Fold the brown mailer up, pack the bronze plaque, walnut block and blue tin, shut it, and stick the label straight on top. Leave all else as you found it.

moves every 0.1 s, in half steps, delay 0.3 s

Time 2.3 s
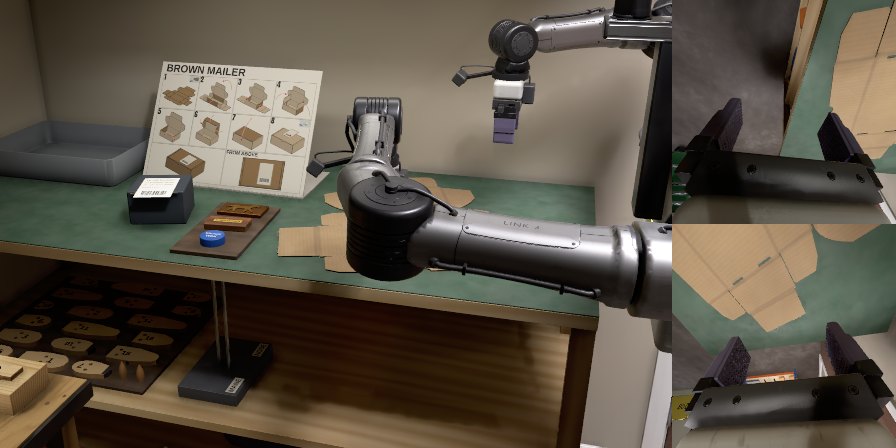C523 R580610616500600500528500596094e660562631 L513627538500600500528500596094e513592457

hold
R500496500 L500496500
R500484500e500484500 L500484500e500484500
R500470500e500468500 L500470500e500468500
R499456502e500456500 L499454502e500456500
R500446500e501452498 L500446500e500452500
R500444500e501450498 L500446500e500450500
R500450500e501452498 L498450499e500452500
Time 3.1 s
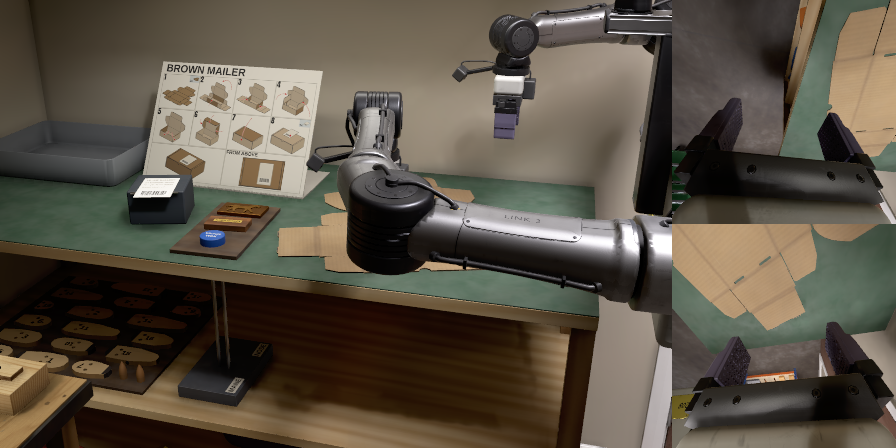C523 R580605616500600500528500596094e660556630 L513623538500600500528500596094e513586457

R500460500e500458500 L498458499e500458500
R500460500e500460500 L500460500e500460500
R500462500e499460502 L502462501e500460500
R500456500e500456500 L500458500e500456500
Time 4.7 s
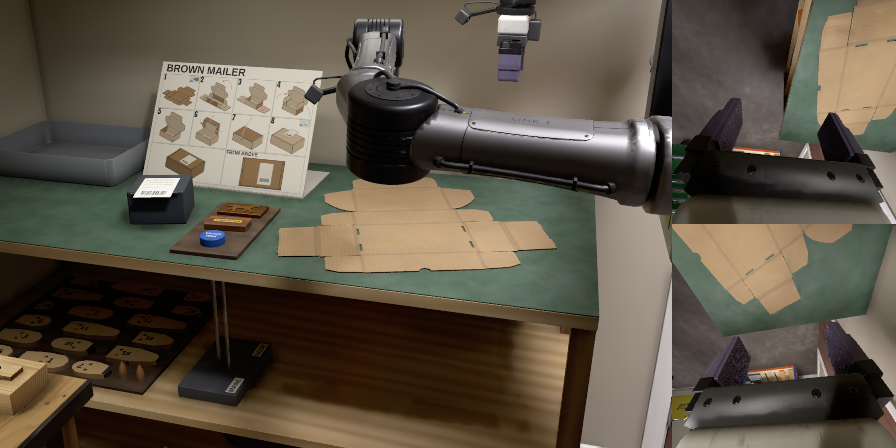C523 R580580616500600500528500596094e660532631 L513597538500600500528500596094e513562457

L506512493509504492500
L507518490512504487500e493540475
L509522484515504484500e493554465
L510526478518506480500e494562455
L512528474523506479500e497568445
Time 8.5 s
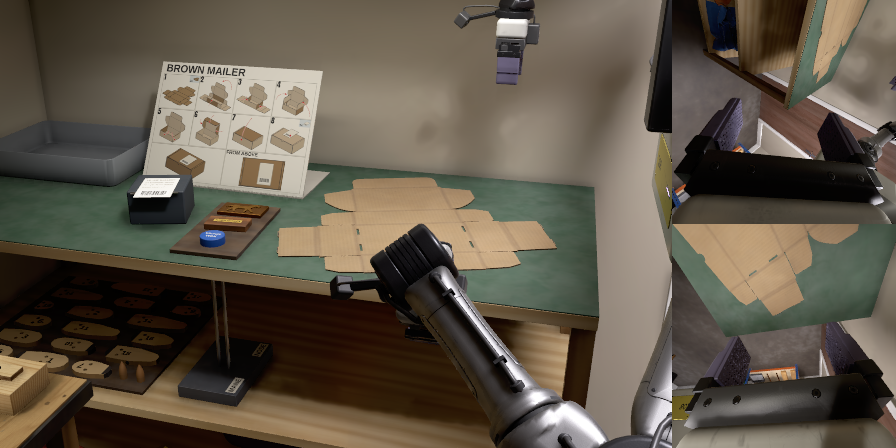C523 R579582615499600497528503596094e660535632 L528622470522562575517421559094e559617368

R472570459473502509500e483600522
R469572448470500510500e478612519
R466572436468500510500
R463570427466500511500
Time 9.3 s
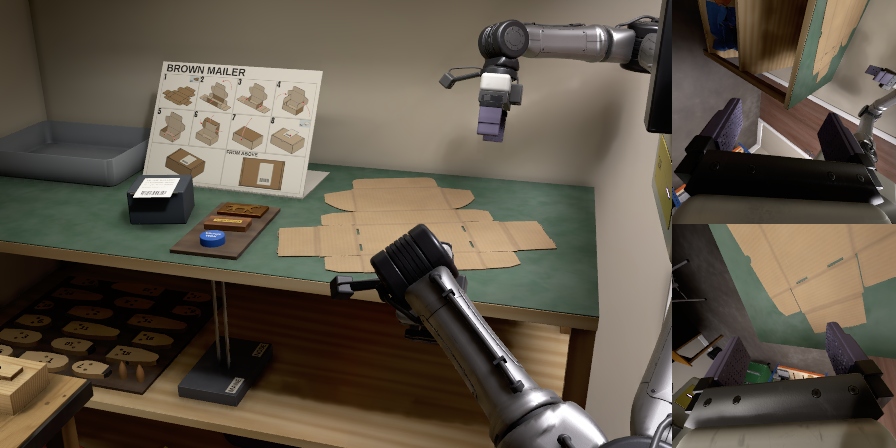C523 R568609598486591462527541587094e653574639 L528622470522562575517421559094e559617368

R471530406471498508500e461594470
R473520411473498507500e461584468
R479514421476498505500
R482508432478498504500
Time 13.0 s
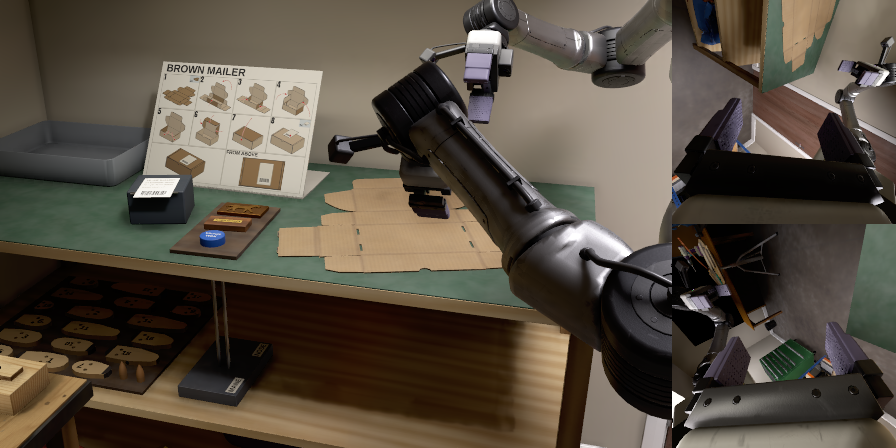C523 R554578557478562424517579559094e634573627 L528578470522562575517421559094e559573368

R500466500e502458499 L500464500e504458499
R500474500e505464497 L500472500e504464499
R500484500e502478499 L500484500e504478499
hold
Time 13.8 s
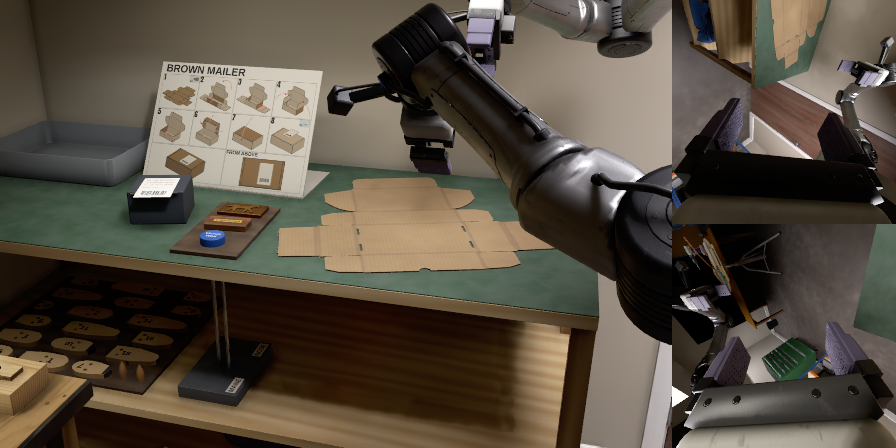C523 R554565557478562424517579559094e635559627 L528565470522562575517421559094e559559368

hold
B502500496
B505500489
B508500481
R500498500 B511500474
B515500467
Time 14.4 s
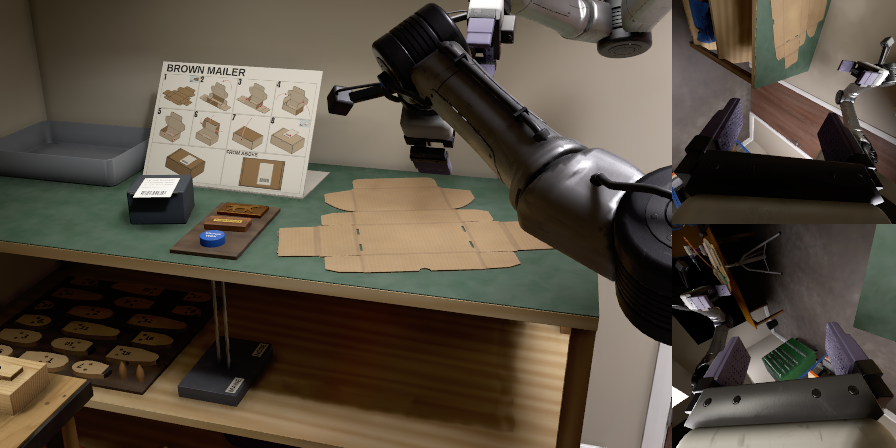C523 R554565558478562424517579559094e635559627 L528565470522562575517421559094e559559369

B518501461
B522502454
B525503448
B529504442
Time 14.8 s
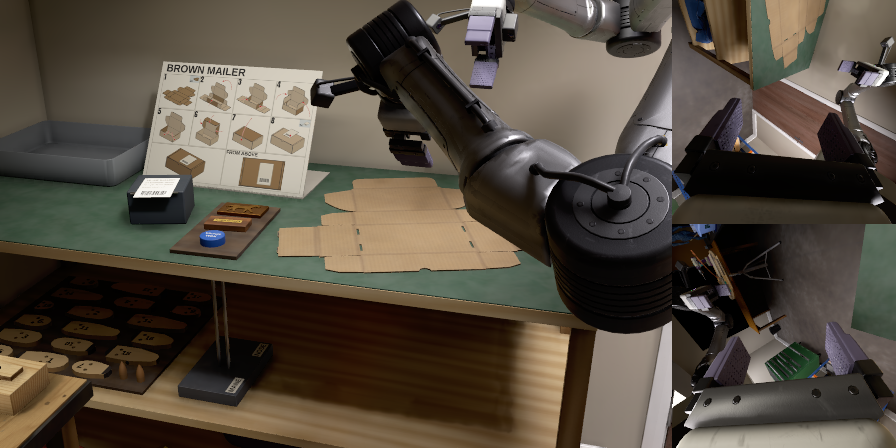C523 R555565565471562427522579557094e642559627 L522565480529562573522421558094e541559378

B532505437
B535507431
B538511427
B541514423
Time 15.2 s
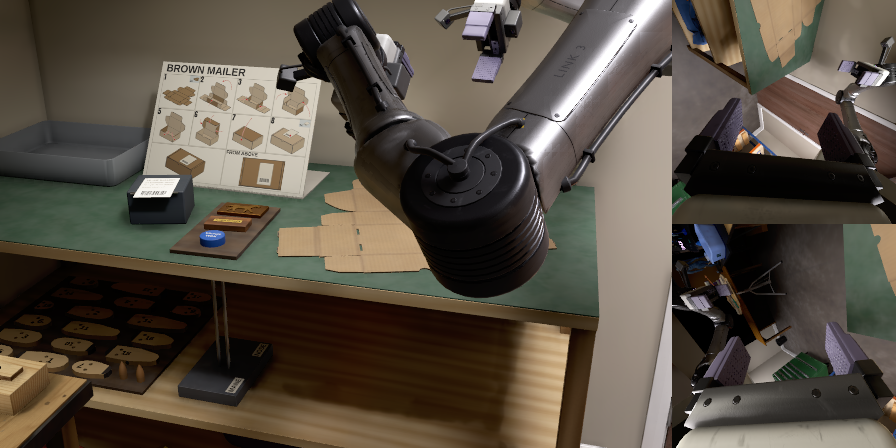C523 R557565576462562431530579554094e650559626 L513565496538562569529421554094e521559390

B543516420
B544519416
B545523414
B545527412
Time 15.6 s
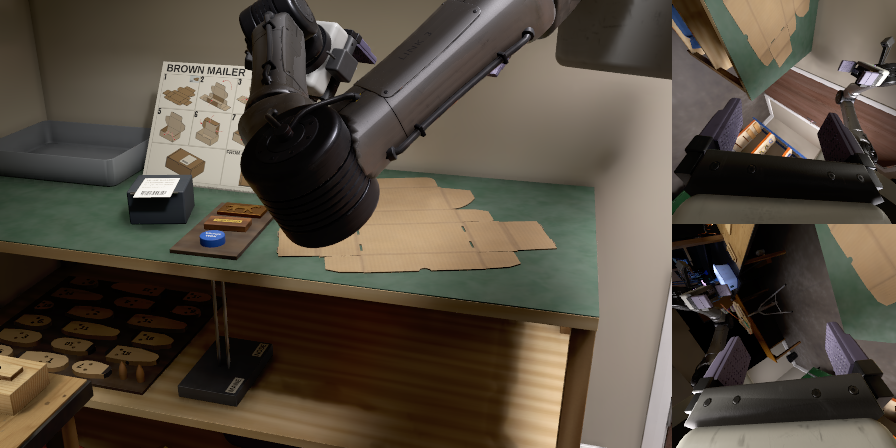C523 R560565590449561440540579547094e662559621 L501565521551562560540421547094e487559416

B544531411
B543534410
B541536410
B538538410
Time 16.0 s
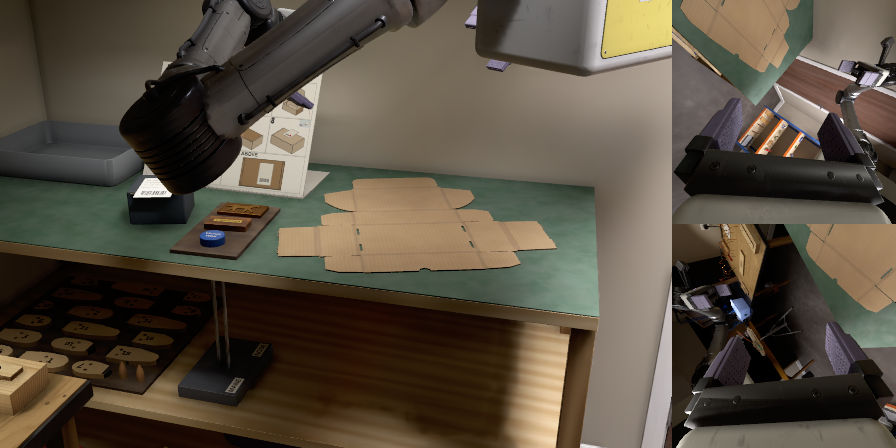C523 R565565605434562456551579534094e672559604 L489565554566562543551421534094e443560461

B534540411
B530541413
B527541416
B524540419
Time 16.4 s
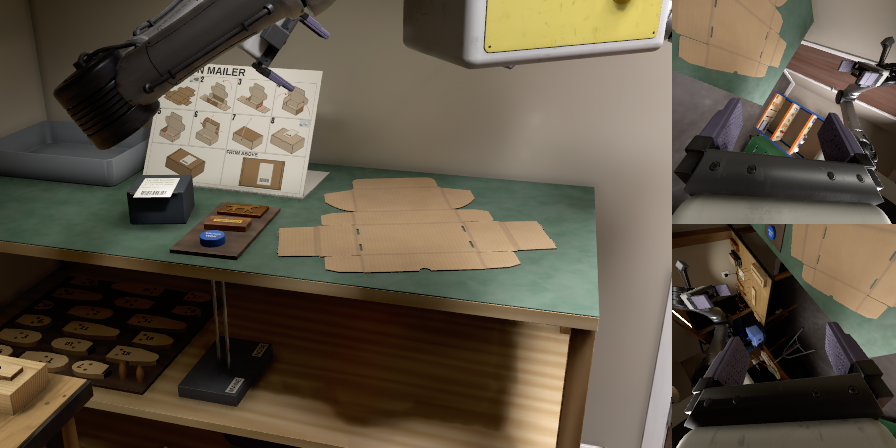C523 R569565611426562472558579522094e673559588 L484565578574562528558421522094e421560492

B520539422
B515538425
B512535429
B510532435
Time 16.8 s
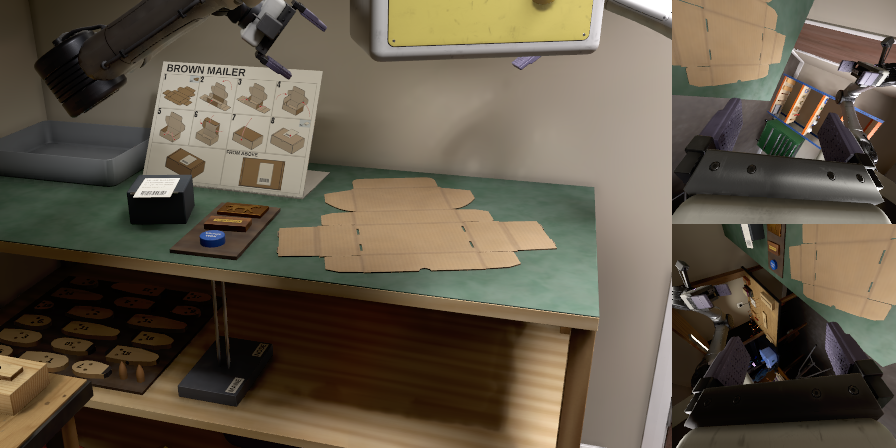C523 R574565611422562491561579507094e669559564 L483565600578562509561421507094e402560532

B508529441
B505526446
B503523452
B502519458
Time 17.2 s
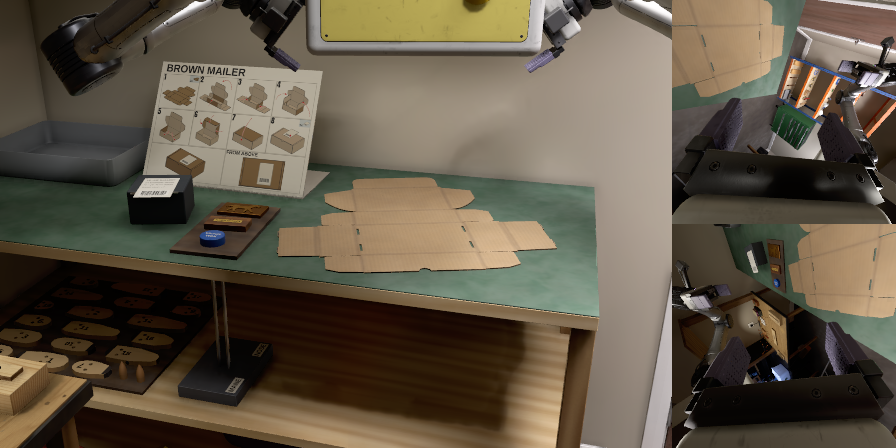C523 R578565605422562508561579494094e660559536 L488565615578562491561421494094e392559570

B502516465
B501512472
B500509479
B500506486
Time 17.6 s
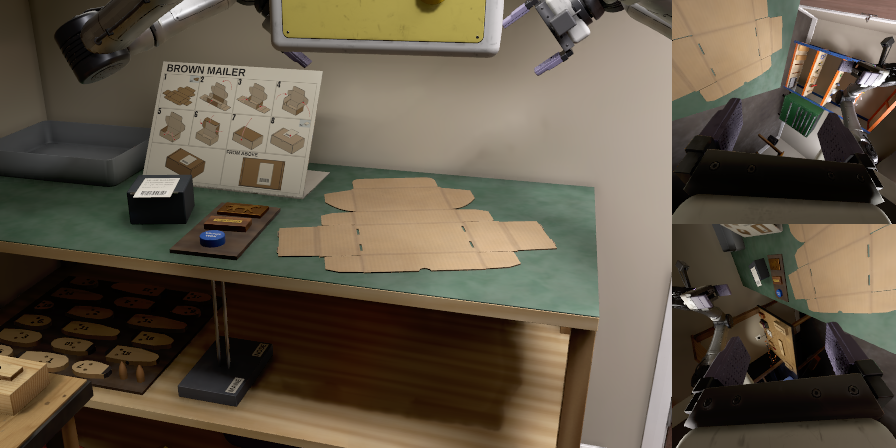C523 R580565600423562518560579486094e654559524 L491565621577562482560421486094e392559584

hold
hold
hold
hold
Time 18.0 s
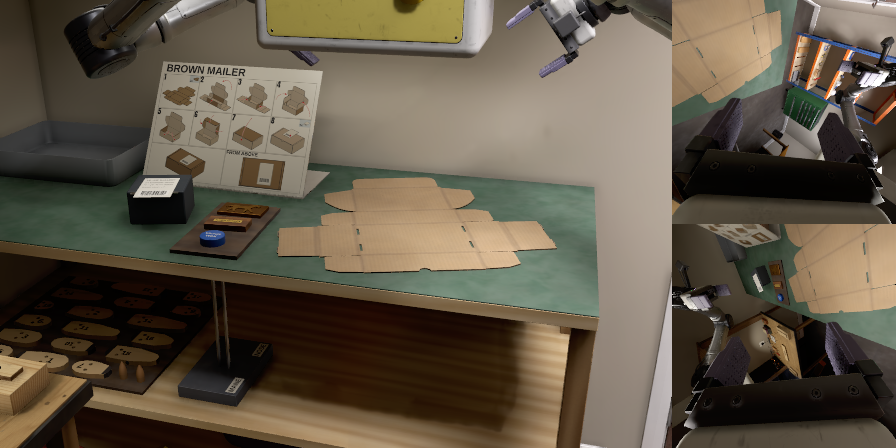C523 R581565597425562523559579482094e650559516 L494565623575562477559421482094e392559593

R493550519498494487500 L502550501502494513500
R486598535498490472500 L504598501502490528500
R479626544497486466500 L504626501502488536500
R483624543498486464500 L503622503504486537500
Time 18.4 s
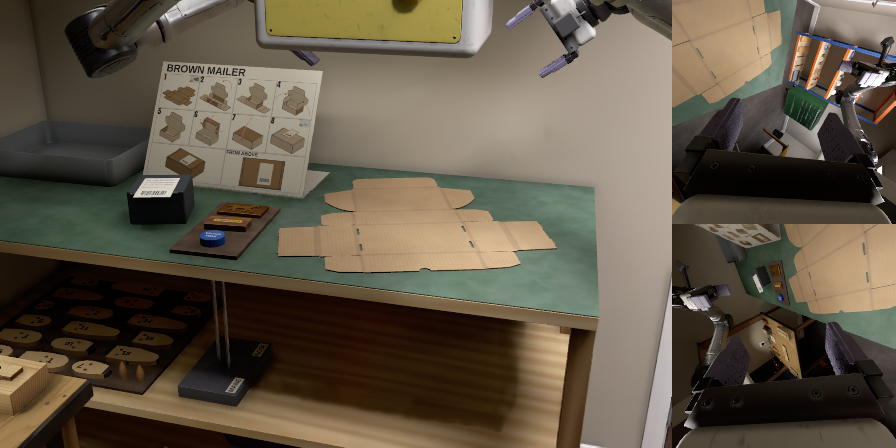C523 R581565597425562523559579482094e650559516 L494565623575562477559421482094e392559593

R485624544496488463500 L505622504505486535500
R485622544496488463500 L503622503505486535500
R483620545498488464500 L503622503505486535500
R483620545498488464500 L502622501504486537500
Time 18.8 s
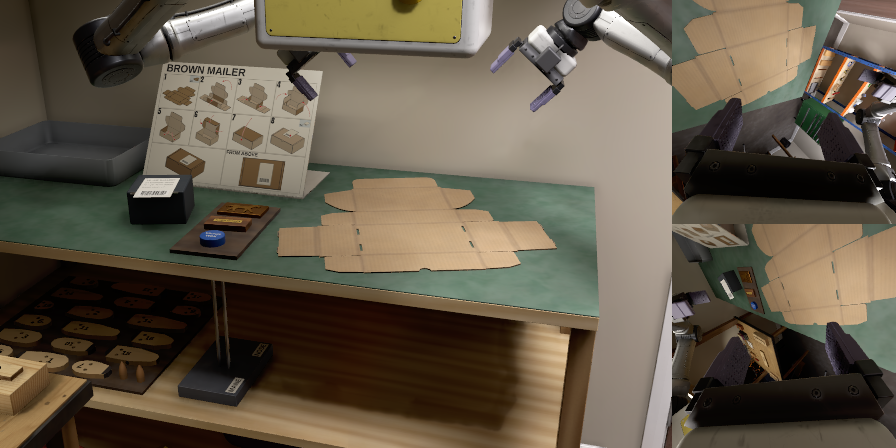C523 R578587605437577515575564487094e643567527 L495587624562577484576436486094e396565592

R483620543496488463500 L502620501502486536500
R485620544496486463500 L503618503505488535500
R485620546498486464500 L503620503505488535500
R485618546497488466500 L502618501505486535500
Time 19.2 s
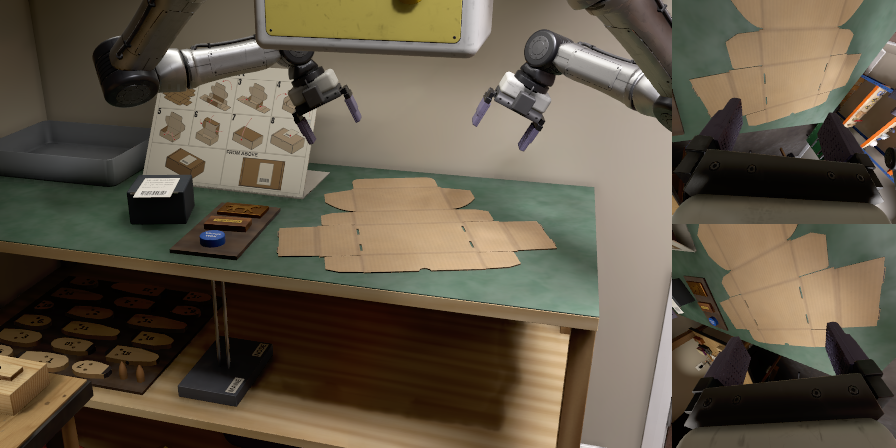C523 R574615615460592507591540493094e630576542 L496616624539592493592460494094e406576591

R486612542497488468500 L502612501503486534500
R487600538498490470500 L502598501504488530500
R492568527500494479500 L502566501503494520500
R496534515501496490500 L500534500501496511500
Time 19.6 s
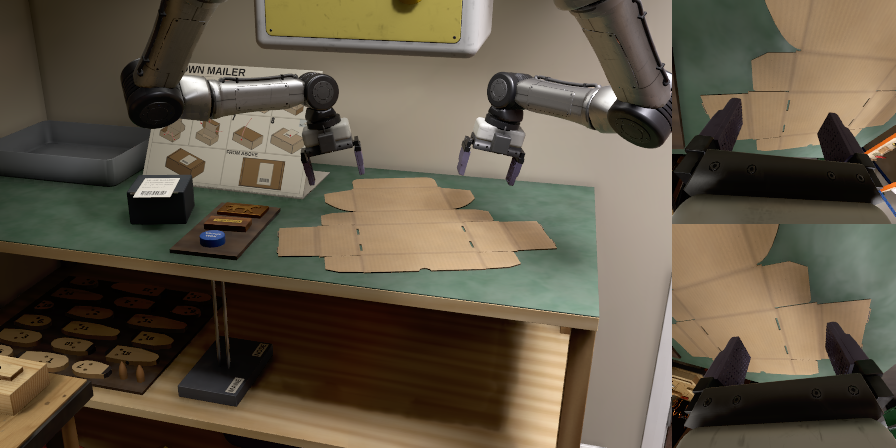C523 R572637623481598502598519501094e620580552 L496637625519598498598481500094e415582590

R500512506 L499512502
R499504502501500498500
hold
hold
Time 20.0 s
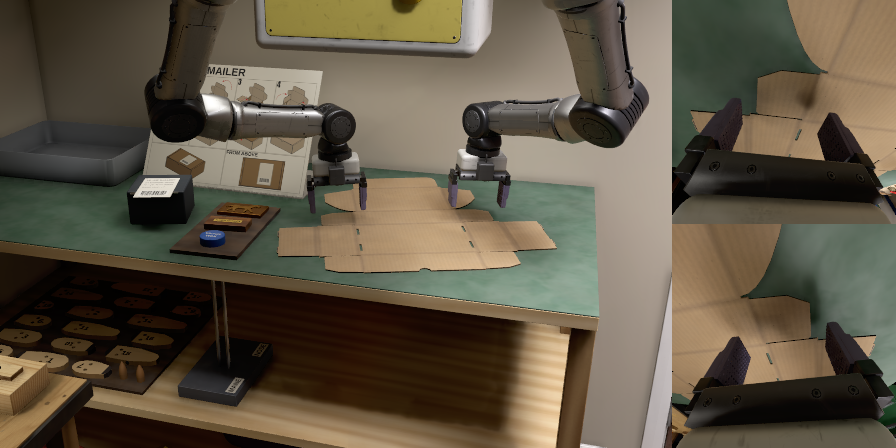C523 R570652629496600499600504506094e609582560 L497652625504600500600496506094e424588589

R496512499500502500500 L503510503500502500500
R494524498 L507524506
R494528498 L505528505
R496524501 L501524502
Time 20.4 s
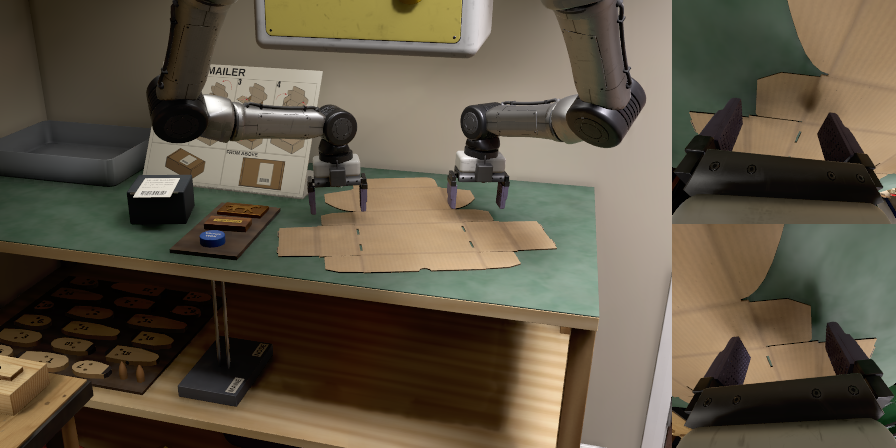C523 R570652629497600500600503506094e608582561 L497652625503600500600497506094e424588589

R498518501 L500518500
R500514500 L500514500
L500508500
hold
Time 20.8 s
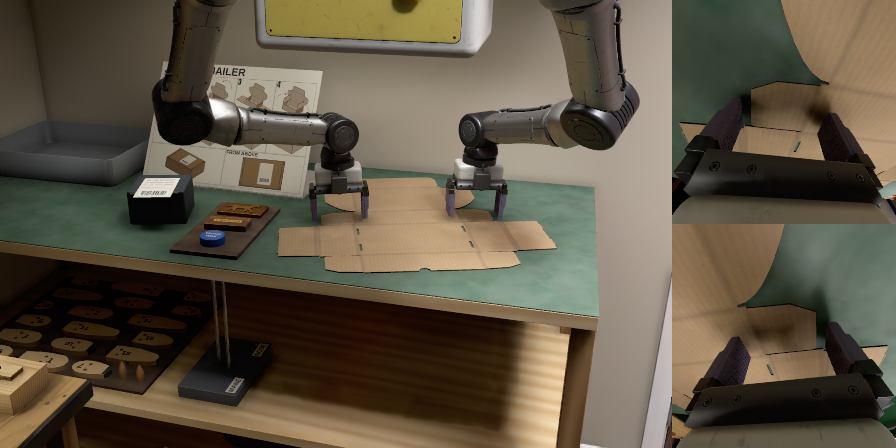C523 R569657629497600500600503505094e605584561 L498657626503600500600497505094e427589588

R500502500
hold
R498502499 L502504501
R489500501499500502500 L510502501
R479500500 L519500499
R477500500 L519500499
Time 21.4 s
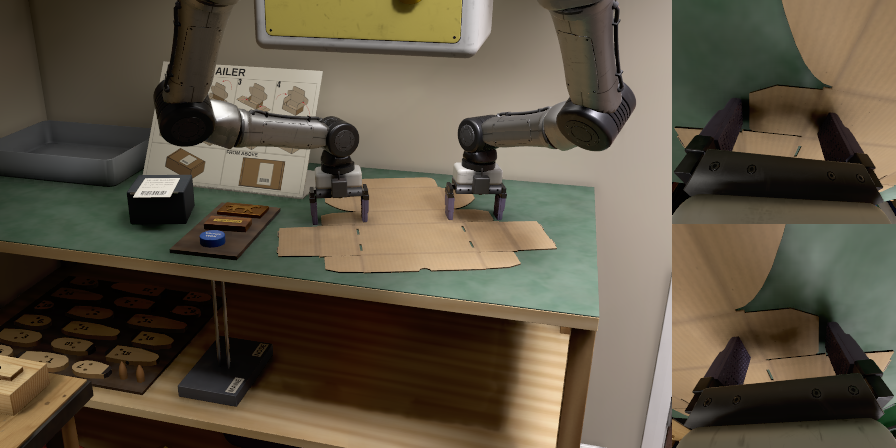C523 R569659629497600500600503505094e604584561 L498659626503600500600497506094e427589588

R486500498 L513500499500500500500
R488496499501500496500 L511498499501500504500
R488492499501500488500 L511494499499500512500
R488490499501500484500 L511492499499500516500
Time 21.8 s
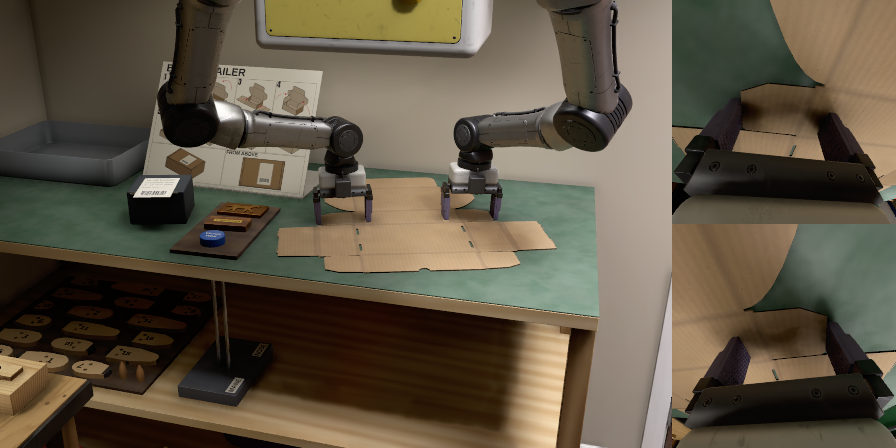C523 R567659630498600500600502505094e603584561 L499659626503600500600497506094e429590588

R488488499501498484500 L513490499499500516500
R484480498502498494500 L515480500
R480468498500500506500 L518468501499500496500
R473460499499500516500 L525460501501500484500
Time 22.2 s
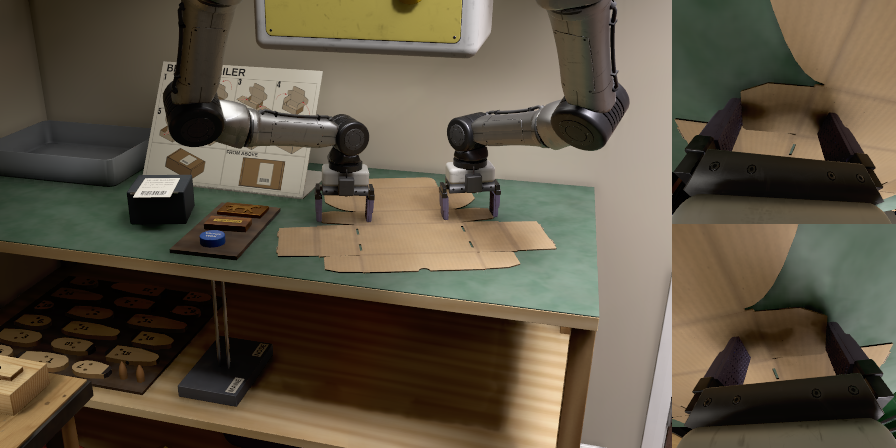C523 R567658630506600500600494505094e602584562 L500658626495600500600505506094e432590590

R470458498498500520500 L531458501502500480500
R466466496 L535464502501500484500
R471476498498498514500 L529472500500500485500
R504488499496498534500e529496485 L494486498502500465500e445490482
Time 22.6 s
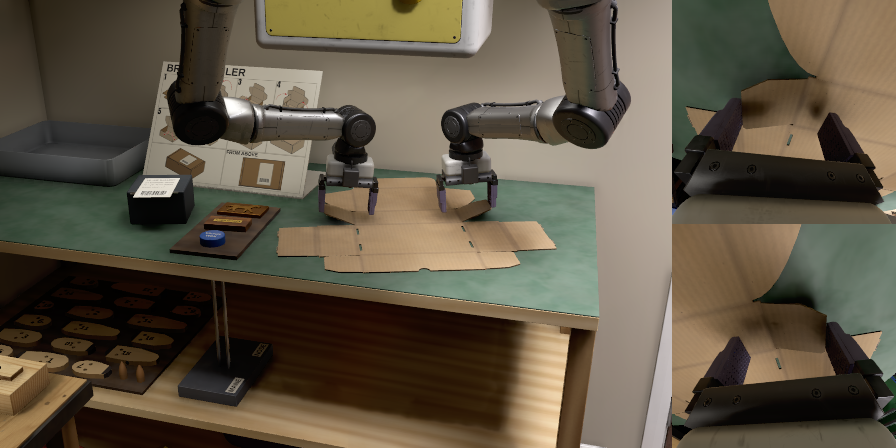C523 R565652629507600500600493505094e603583563 L501652626493600500600507506094e432589591

R541500501495500561460e554494465 L458502494505500439460e389476452
R554520501495500576460 L444522492506500427460
R545532503496500574460 L456532494507500425460
R520526504497502562500 L481524501506500437500
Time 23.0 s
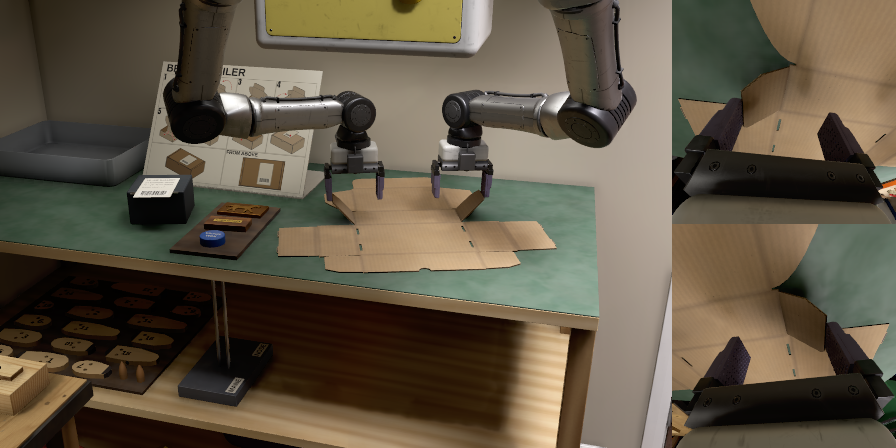C523 R562646629494600499600506506094e606583561 L505646626506600500600494506094e429588591

R495506503499502546500 L501506504505500454500
R479490500499500525460 L519490506503500474460
R475482499500500506460 L524484503500498492460
R468480497501500490500 L531478501499500510467
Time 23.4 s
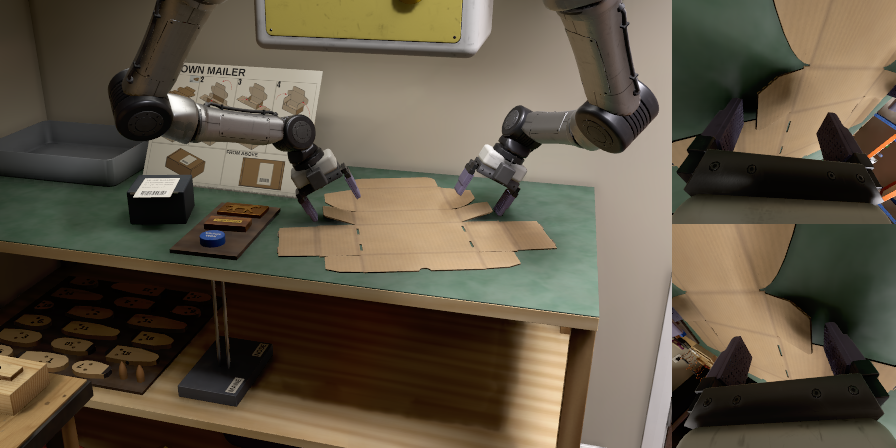C523 R571651629447585496585553504085e611584556 L496651625552585502585448505087e409584579

R466480496503500476500 L535480502498500522500
R461482497501498467500 L541482503497500532500
R457486498502500463500 L545488504497500539500
R449496498503500461500 L550496506499500539500
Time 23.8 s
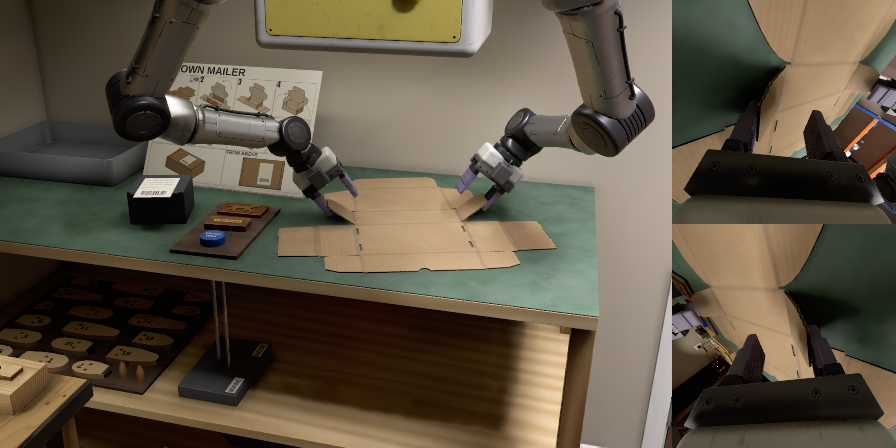C523 R566648629441580497580560504050e610585555 L500648626559580503580441504051e410584579

R443508496502500463500 L555508505498500537500
R445524497501500473500 L555524503498500529500
R453536497501500484500 L549536504499500518500
R464546494 L535544500
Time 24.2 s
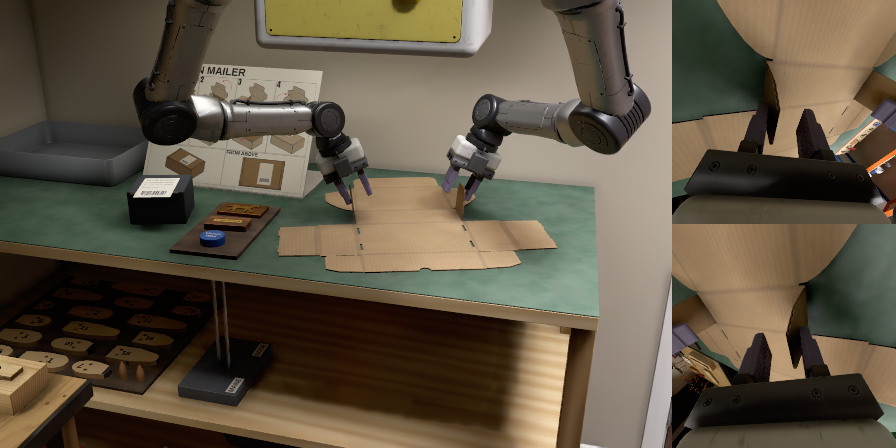C523 R555646629466594498594534505037e605584559 L511646626535594502594465505037e426589587

R474544495501500498500 L523544500
R488530497 L511530499
R496504499501500498504 L504504499499500502504
R505454495500500492500 L496454493500500508500
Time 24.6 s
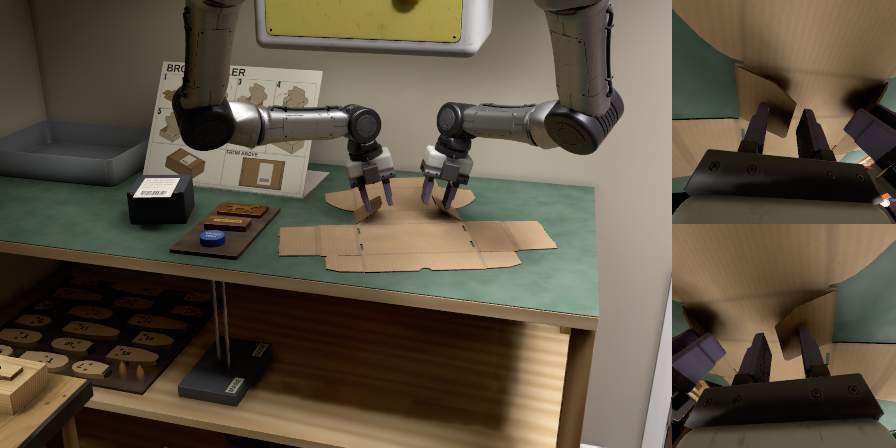C523 R547652629476597498597524505037e599586561 L519652627524597502597476505036e437592589

R515412485502500486534 L490412483498500514534e478486519
R533406464501500482500 L476406460499500516500
R551428440501500482500e573486469 L460428435499500518500
R564466416499500483500e579490450 L448466406497500518500
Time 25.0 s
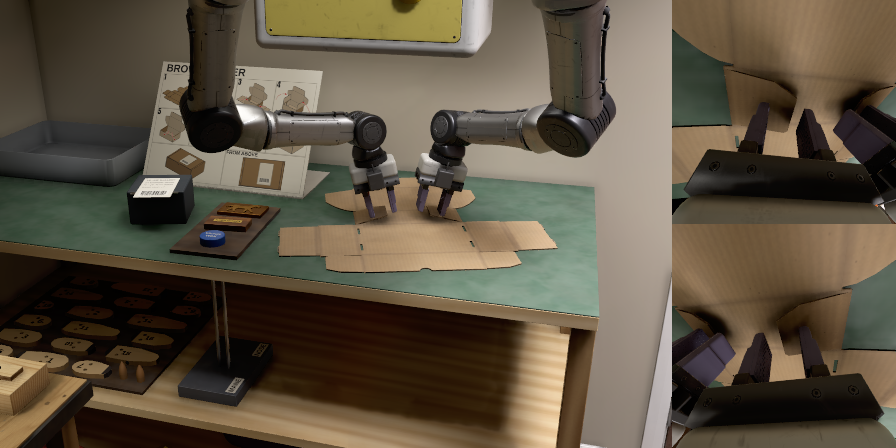C523 R546652628478598499597522505037e598586561 L520652626522598501597478505037e439592589

R569496405500500485534e576494432 L446496397498500516534
R567518398499500489500 L448520390499500512500
R559530394500500492500 L455532387500500508500
R549542395 L467542389499500504500
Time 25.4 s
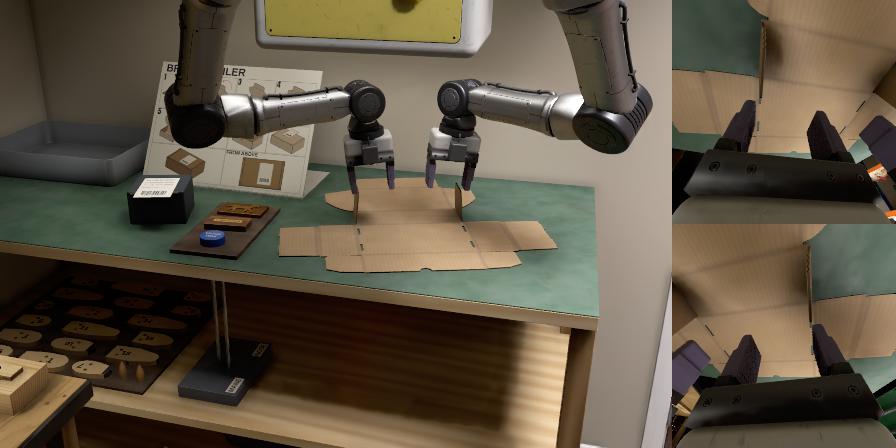C523 R554637617491600500599509505069e611584555 L513637615510599501599490505069e431591588

R540550397 L476548393e471506440
R534550402 L481548399
R529546413 L484544410
R519532441 L489532438
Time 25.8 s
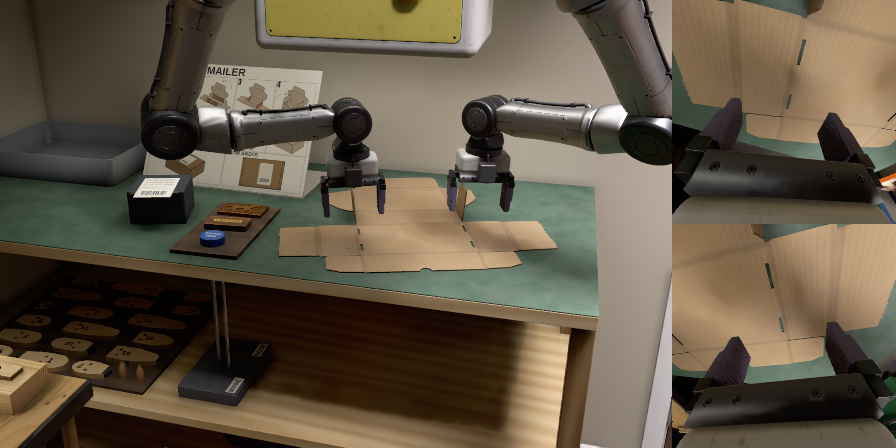C523 R566643596497600500600503505094e624583538 L504643592504600501600496506094e422592576

R511516470 L493516467
R504504495 L498504493
hold
hold
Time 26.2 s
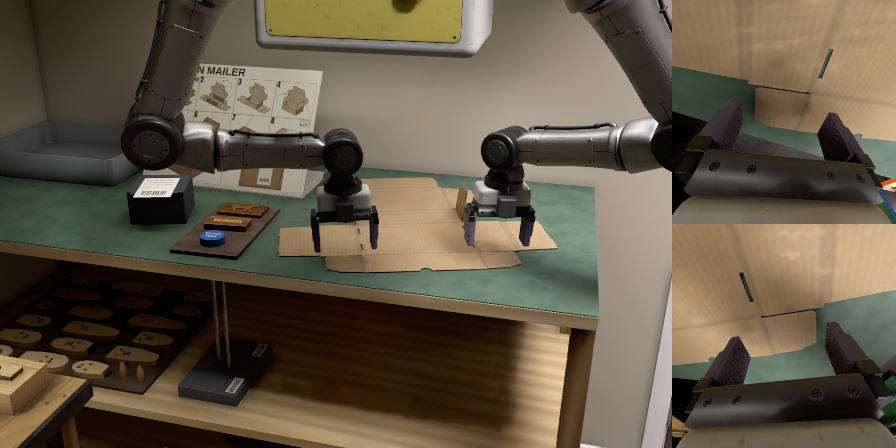C523 R572652578497600500600503505094e629582524 L500652574504600500600496505094e418593565

R500500500
hold
hold
R498516499 L504518501
R498532499 L508532500
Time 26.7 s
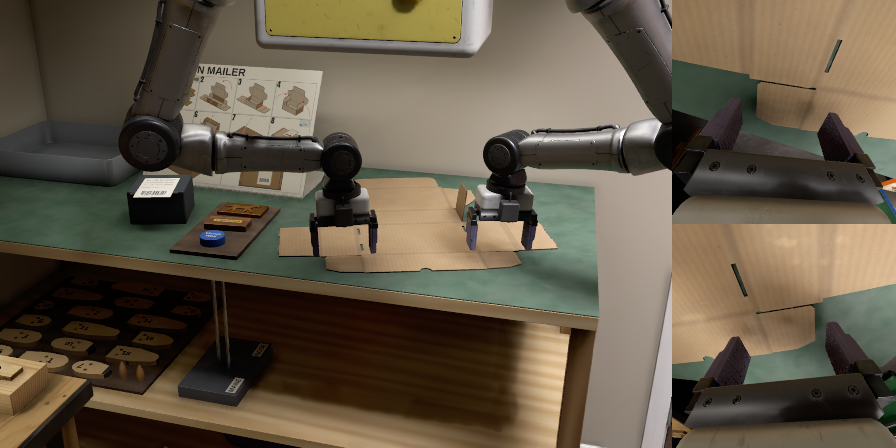C523 R572653577497600500600503505094e629582523 L500652573504600500600496506094e418593564

R497534497 L506534500
R498522499 L504522499
R492512500 L508512500
R484504499 L518504501
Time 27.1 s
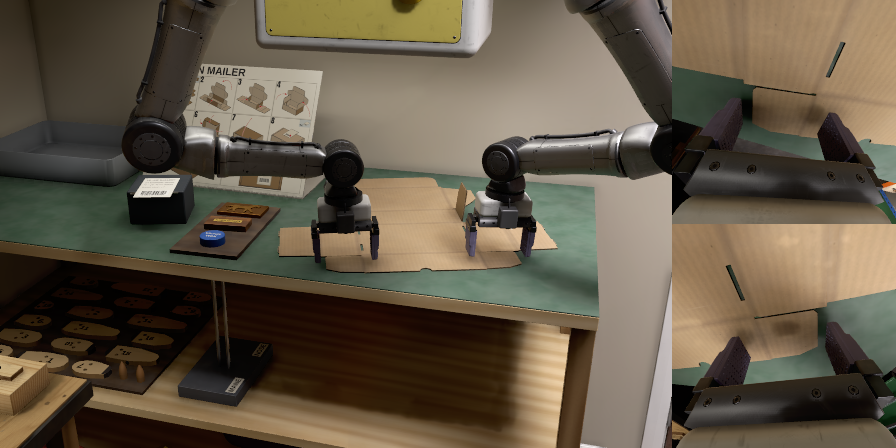C523 R572657577497600500600503505094e628584522 L501657573504600500600496506094e420594563

R484500499 L520500502
R488500499 L514500502500500500500
R490496499499500496500 L510498501498500506500
R488494499501500490500 L510494501499500512500
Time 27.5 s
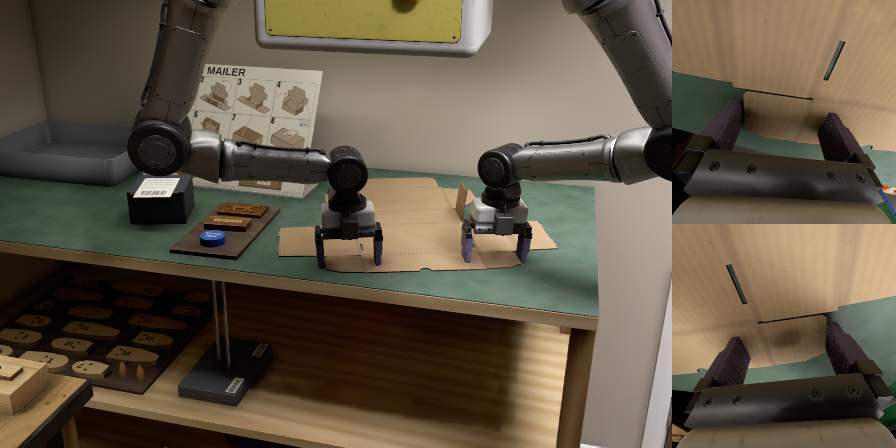C523 R570659577497600500600503505094e626585523 L503659573503600500600497506094e422595563

R488490499501500484500 L510492501499500516500
R488488499501500484500 L512490501499500516500e534510514
R484478498500500494500 L515480500500500506500
R480468498500500506500e507494506 L520468502499500496500
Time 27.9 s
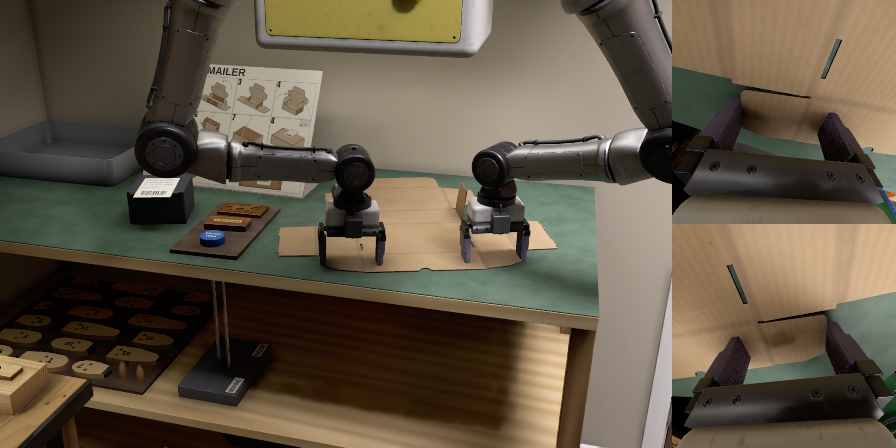C523 R570658577504600500600496505094e625585524 L503658573496600500600504506094e424596564

R474460497499498516500 L527460501501500484500
R470460498498498520500 L530458502502500480500
R466466496499500516500 L532464503
R471476498500500515500 L529474502502500486500
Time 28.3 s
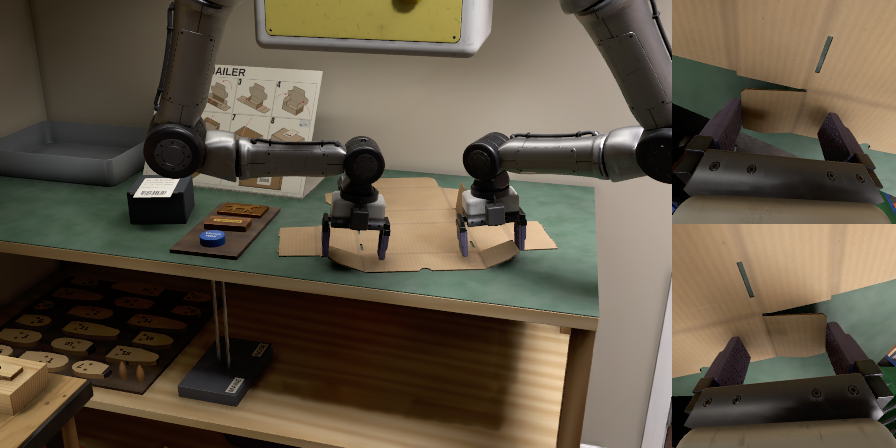C523 R569653577509600501599491505094e624586525 L504653573491600499599509505094e427597565

R504488499496500534500 L494488500502500465500
R541500501495498561460 L457500496505500439460
R554520501494500573460 L445520495504500426460e353430447
R545532503496500574460 L456532494504500426460e384436431
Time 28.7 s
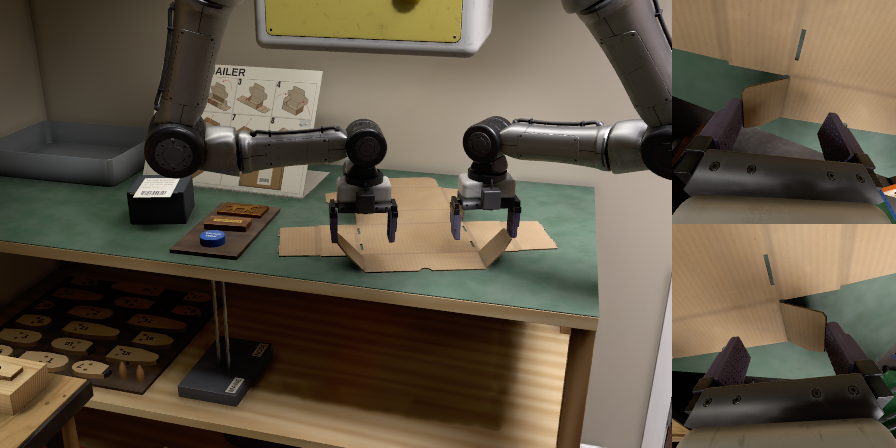C523 R565646577499600500600501505094e626585525 L508646574501600500600499506094e427597566

R520526504497502562460 L480526498506500437500e429456450
R499506504499502548460 L499506502506500452460
R481490501501500527461 L517490507504500472460
R475482499 L524484503
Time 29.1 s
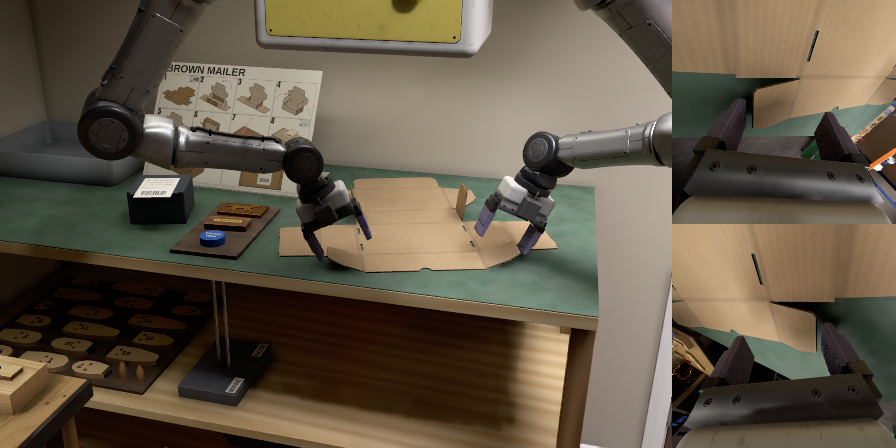C523 R573651577452588496588548505079e637576518 L499651573547588502588453505081e403586557

R468480497500500492500 L531480501500500508500
R466480496500500477500 L535480502498500522500
R461482497501500469500 L541482503497500532500
R457486496502500463500 L545486504498500537500
